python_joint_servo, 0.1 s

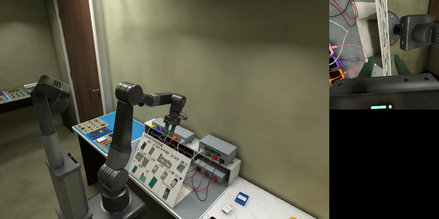R joints -8 27 76 3 101 97, 463 0 329, -41 0 -91, -91 0 41, 50. Torso joints 480. Base. Camera -323 -737 1013, 65 63 -43, 70 -71 1
arm.servo_j([-0.132, 0.463, 1.335, 0.052, 1.758, 1.701])
arm.gripper.move(0.050)
torso.move(0.480)
base.move(0.000, 0.000, 0.000)

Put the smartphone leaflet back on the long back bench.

arm.servo_j([-0.134, 0.316, 1.426, 0.029, 1.637, 1.702])
base.move(0.000, 0.000, -0.001)
